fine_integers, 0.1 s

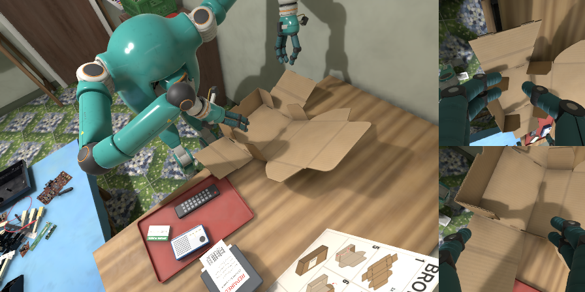R 478 30 968, 4 50 -87, 83 46 30, 109, tips 0 -66 146, 12 60 147, -12 59 147. L 415 372 1009, 29 -20 -94, 93 -17 33, 27, tips 0 22 145, 12 -22 147, -12 -22 146. Base. Camera 883 -214 1523, -53 25 -81, 60 78 -16
47759,3047,96816,-13610,-25024,-6958,10875,0,-6605,14602,1152,6048,14667,-1151,5913,14678,41482,37248,100915,21630,17627,1419,2727,0,2245,14451,1152,-2198,14677,-1151,-2187,14599,0,0,0

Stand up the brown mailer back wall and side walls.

47888,5707,97064,-11629,-27986,-6299,9725,0,-5705,14802,1152,5048,14767,-1152,5113,14778,42703,35489,100799,18413,21453,893,3007,0,2454,14532,1151,-2335,14644,-1151,-2287,14699,-15,-6,1
